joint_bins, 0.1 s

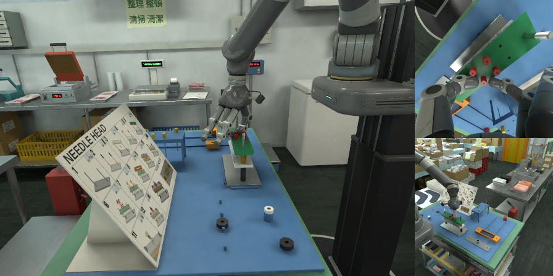R joints -60 42 -62 133 -102 -49 96, 455 39 142, 4 2 -100, 70 71 5, 18, tips 0 -22 158, 30 124 158, 0 19 160, -30 122 160. Torso joints 884. Base. Camera 541 902 458, 1 -94 -35, -100 0 -3

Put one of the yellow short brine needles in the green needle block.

127 127 127 128 127 127 129 31 128 128 128 128 128 128 128 128 128 128 128 128 128 128 128 128
